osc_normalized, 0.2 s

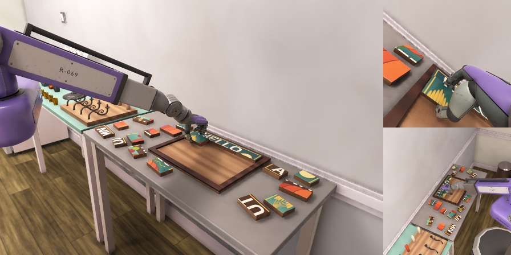R 690 201 762, 20 7 -98, 91 35 21, 46, tips 15 15 122, 24 76 123, 7 76 123, -8 28 65, -17 31 56. Base. Camera 253 -755 1258, 36 84 -40, 92 -39 2

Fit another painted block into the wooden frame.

[0.003, 0.007, -0.004, 0.004, -0.009, 0.002, 0.05, -0.006, -0.075, 0.012, 0.000, 0.037, 0.006, 0.005, 0.044, 0.007, 0.000, -0.012, 0.006, 0.000, 0.000, 0.000, 0.000, 0.000, 0.000]
